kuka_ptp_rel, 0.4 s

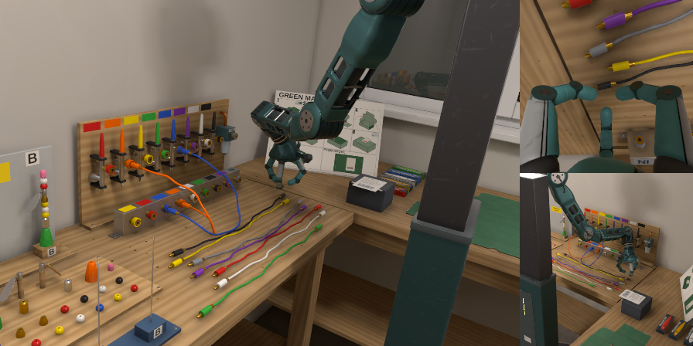R joints 32 22 66 -43 -97 -75, 380 -285 893, -2 -8 -100, 73 68 -7, 31, tips 0 -24 136, 21 12 137, -20 12 137. Torso joints 836. Base. Camera -167 1000 1403, 42 -85 -32, -88 -47 10

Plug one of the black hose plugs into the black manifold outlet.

PTP_REL {A1 1.04, A2 3.80, A3 -5.38, A4 4.12, A5 -6.05, A6 11.94}
GRIP(30.5)
